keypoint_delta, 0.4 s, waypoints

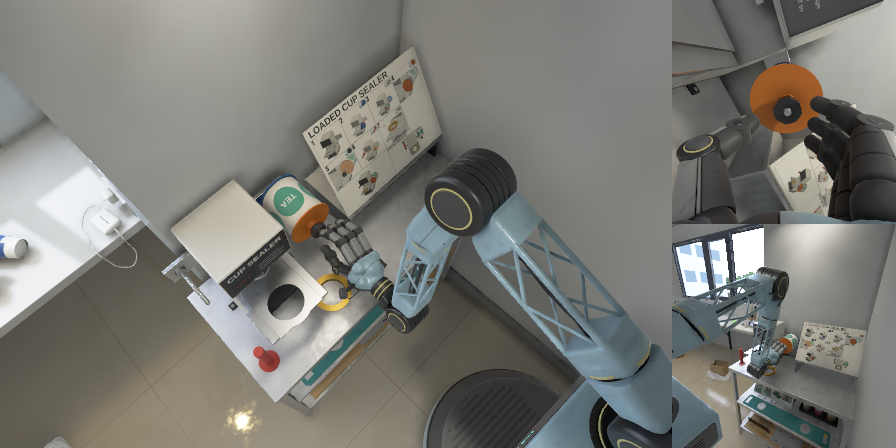R -89 1098 501, -69 -1 72, 27 -93 25, 65, tips 0 -45 175, 30 42 178, 0 43 178, -30 42 178. Base. Camera 1281, -6 89 45, 100 7 0

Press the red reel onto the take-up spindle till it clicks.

R500500497547506544457496459t500500500i500499500m500500500r500500500 B500500500
